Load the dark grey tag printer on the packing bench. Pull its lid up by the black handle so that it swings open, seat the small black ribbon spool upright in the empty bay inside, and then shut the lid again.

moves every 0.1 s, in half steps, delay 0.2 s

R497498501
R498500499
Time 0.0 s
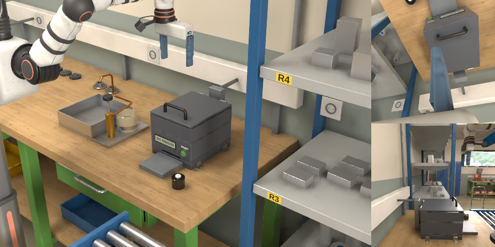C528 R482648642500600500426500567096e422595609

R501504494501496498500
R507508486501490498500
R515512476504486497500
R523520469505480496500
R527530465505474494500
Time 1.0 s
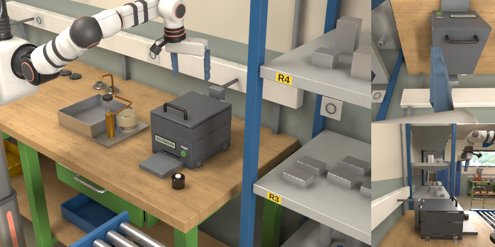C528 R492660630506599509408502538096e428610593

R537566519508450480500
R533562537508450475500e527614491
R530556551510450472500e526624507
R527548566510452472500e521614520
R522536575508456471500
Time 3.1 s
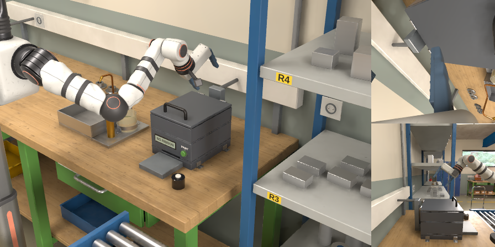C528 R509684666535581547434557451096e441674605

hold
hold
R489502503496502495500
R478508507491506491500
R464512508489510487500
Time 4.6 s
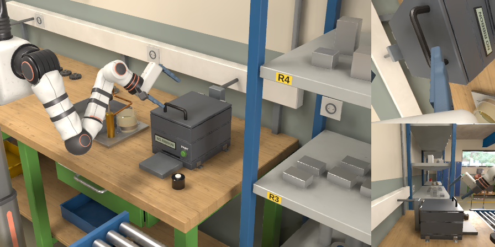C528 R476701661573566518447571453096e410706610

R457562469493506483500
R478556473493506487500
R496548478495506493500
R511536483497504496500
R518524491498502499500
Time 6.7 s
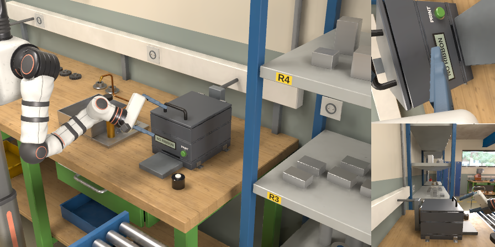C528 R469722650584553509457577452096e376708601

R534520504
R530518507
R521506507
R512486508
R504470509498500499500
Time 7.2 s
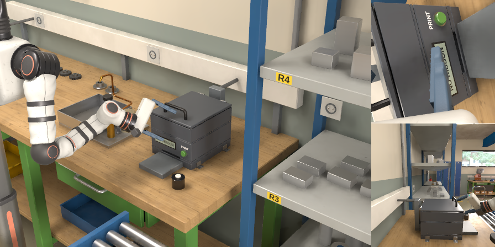C528 R478728651584553509457576452096e386708599

R504460509497500501500
R508438515497500501500
R511426517495500504500
R518416525493500505500
R526410532489500508500
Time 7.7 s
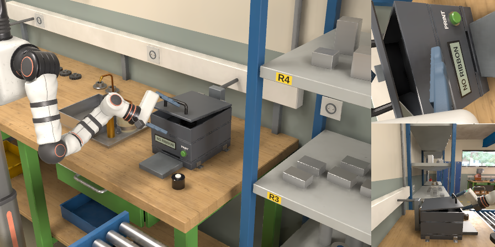C528 R481719653583555507455575451095e392709602

R530410538488500510500
R534412542487500511500
R541418548485500512500
R544424554484500514500
R548432559481500515500
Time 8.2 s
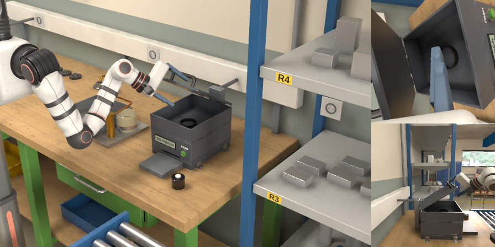C528 R488695661578563502449565444095e411707627

R556438562481500515500
R558448566480500517500
R560454567478498516500
R553462563479498514500
R544472554482498513500
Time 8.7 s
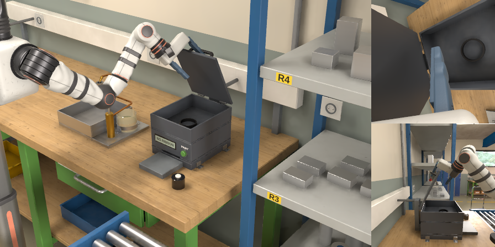C528 R502677676566574489439544434096e427685659

R534480542486498509500
R523488530493498505500
R513494518496498503500
hold
R501500503502500496500
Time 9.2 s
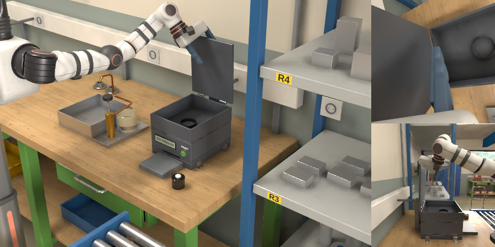C528 R514671690555580476435524428096e432655670

hold
hold
hold
R496500498
R495498497
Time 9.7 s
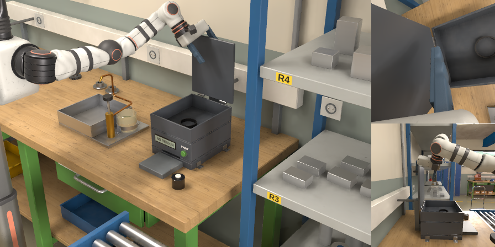C528 R515671691556580476435524428096e432652671

R495498497
hold
hold
hold
R487486500
R476472503
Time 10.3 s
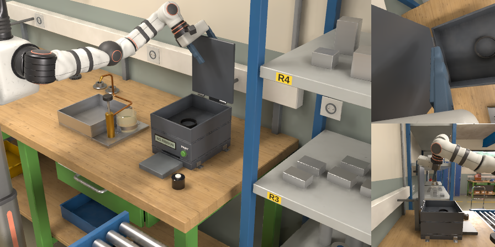C528 R515671690556579477435524428096e432653670

R464458508
R459446515
R460448516
R466456509
R473468495499500497500
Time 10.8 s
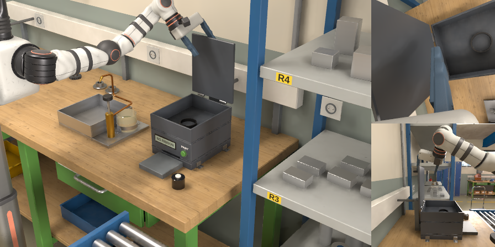C528 R508662692556579477435525428096e430652673

R481482476499500493500
R482502457498502490500
R477522441497502487500
R470544433496502487500
R467560429493502487500
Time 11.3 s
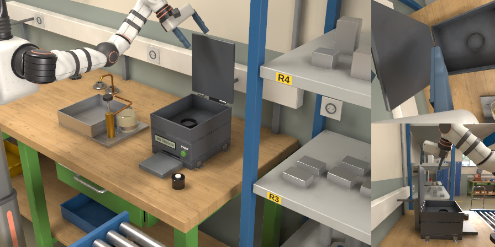C528 R502656689560576476437528428096e428658673

R467572429494500490500
R467578433493500492500
R469578434494500495500
R469576434495500497500
R465574432494500499500
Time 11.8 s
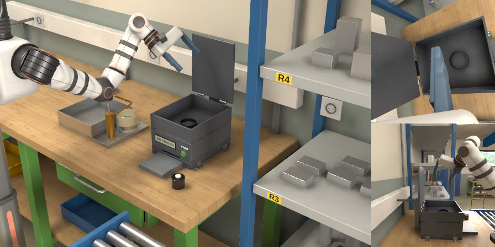C528 R494672670569568474441532426096e422687662

R462572429493500501476
R459568427495502502500
R455566425495502502500
R453566426493502505500
R453566426494504508500
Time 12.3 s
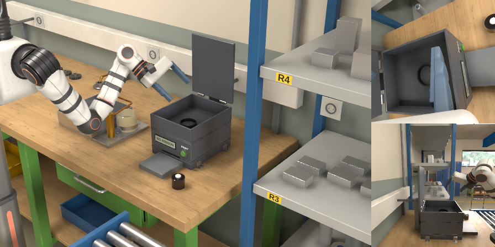C528 R485692652570566472442530424096e412705638

R454568429493504510500
R456572432493504514500
R463580440493504519500
R476588447493504521500
R493592456493504526500
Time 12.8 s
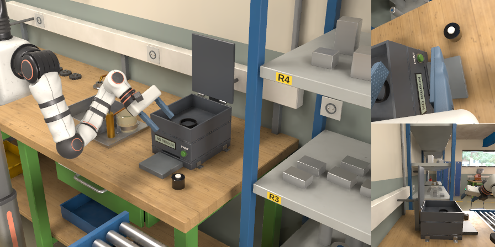C528 R473711631564569466438520424072e403707604

R510590467497504528500
R523578478500502522500
R527562487502500517500
R524542492502500510500
R518526496503498504500
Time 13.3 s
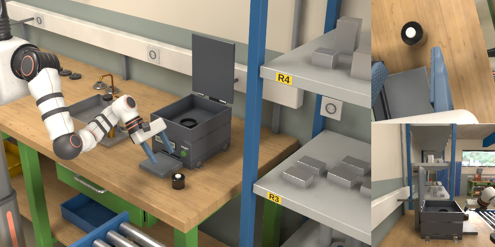C528 R473735619546579461433502426072e407696587

R509514500
R502502501
hold
hold
hold
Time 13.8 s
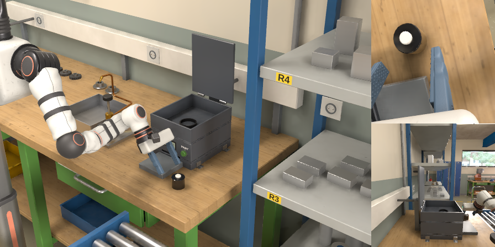C528 R477743617542582462433500426072e409695588

hold
R500500504
hold
hold
R501498503
hold
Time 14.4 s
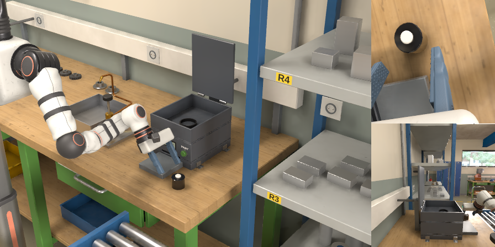C528 R477742618543582462433500425072e409696588

hold
R510512494
R523522485
R532528483
R532528485
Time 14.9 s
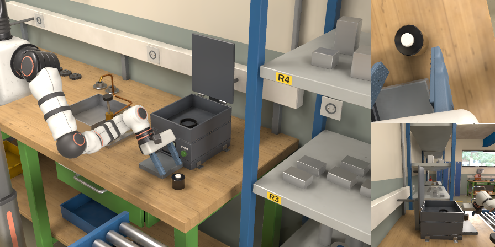C528 R479744616543582462433500425072e409696588

R528524490
R522520493
R513510497
R503502499
hold
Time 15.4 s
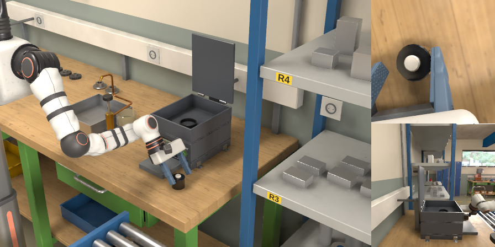C528 R487751613542582462433500426072e411697592

R499498502500500500460
R499498502500500500460
R499500502498500499460
R499500502498500499460
R497500501500500500490
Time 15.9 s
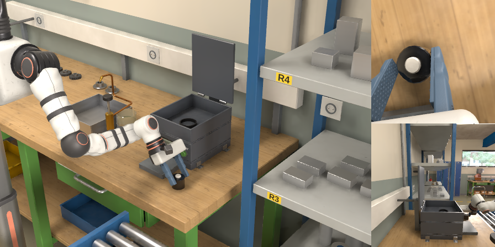C528 R487751613543582462433500425046e411697592

R497500501500500500490
R499500502500500500490
hold
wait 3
R492486507
R485468512
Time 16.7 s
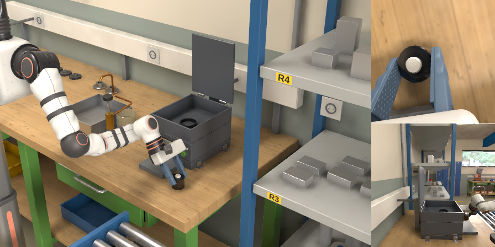C528 R487751613543582462433500426046e411698592

R473450513497500494500
R463440515495500488500
R469428520495500484500
R484422528494502481500
R500414538495502479500
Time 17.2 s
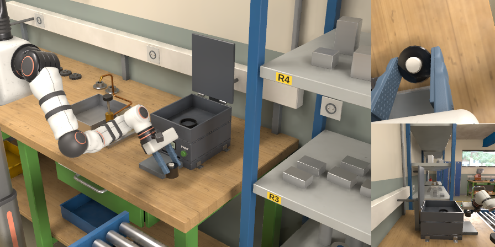C528 R481739616548578461434503425046e411694587

R513410549497500480500
R521410556498502486500
R525412560500502487500
R526420567501504489500
R525430574501506494500
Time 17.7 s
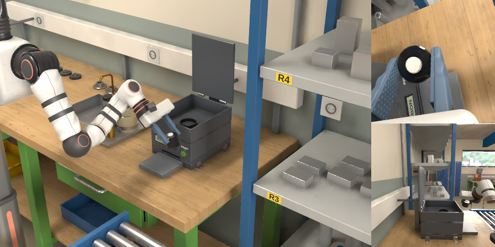C528 R483716628560569459434512426046e411702600

R526450581501506498500
R525472583502508505500
R525496587503510513500
R525514592504510518500
R521526590507510522500
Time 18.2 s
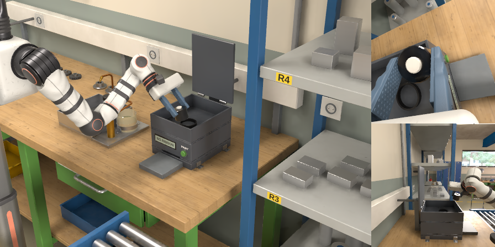C528 R491702649556570455429513431046e416704637

R517532581509508522500
R511532566509506518500
R505530547507506513500
R500528527503504506500
R497524510
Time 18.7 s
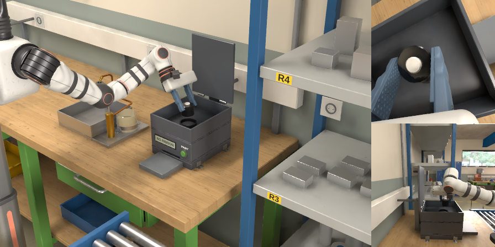C528 R496710671538581454422501437046e423688659

R497514501502500501500
hold
R498500499
hold
R496500500
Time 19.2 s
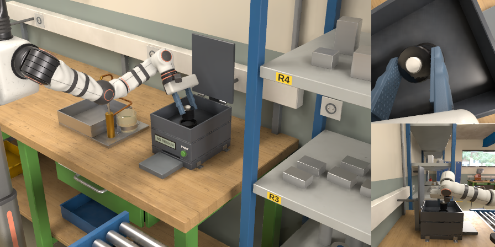C528 R496714673535582455421500438046e424686661

R496512498
R496524498
R496526498
R496524500
R496520500
R496516500
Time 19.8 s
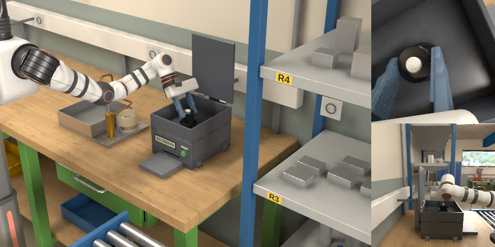C528 R496719673535582455421500438046e423687661

R497508501
R497504501
hold
hold
R498504499500500500518
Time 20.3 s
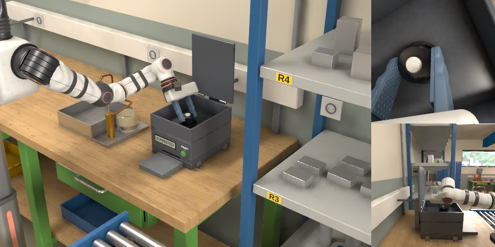C528 R496722673535582455421500438046e422688660

hold
hold
hold
hold
R496496500
R492488498
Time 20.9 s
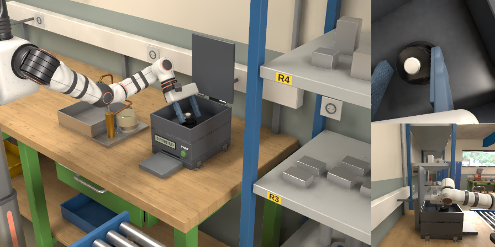C528 R496723673535582455421500438064e422688660

R489472494
R491450495500500500532
R496428498501498498500
R503408506501496494500
R511396514503496486500
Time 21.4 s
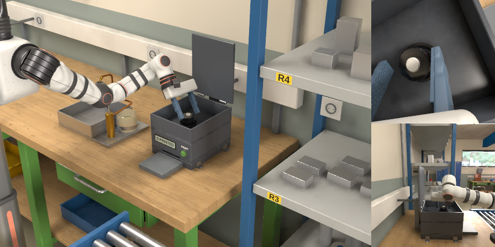C528 R495717672535582455421500438064e422688660

R514390521506494483500
R516388522507492481500
R514388521506492480500
R510388519507492481500
R505388521508494484500
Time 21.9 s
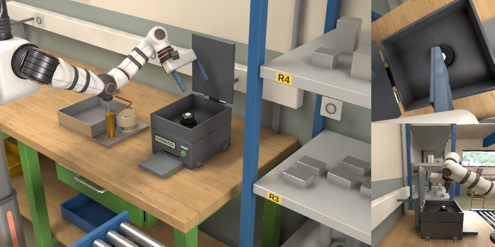C528 R499689676548579461426513434096e425680665

R502388521509494487500
R500404527509492491500
R500426534506492497500
R504452540505494503500
R508480545504494509500
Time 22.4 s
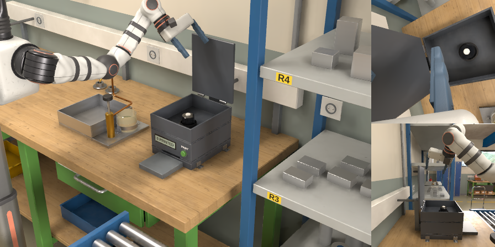C528 R501659683560574471433528431096e428664671

R510506541502494510500
R509522530501494507500
R515532515500496504500
R523542499
R529546488
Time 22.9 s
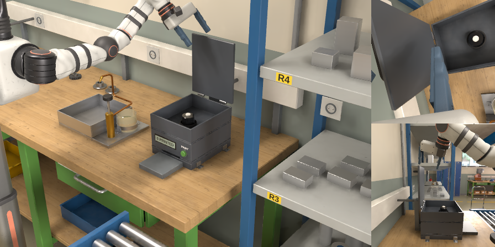C528 R504655693557579476435525428096e428650674

R531548484
R527542487
R522534489
R512520495
R502508496
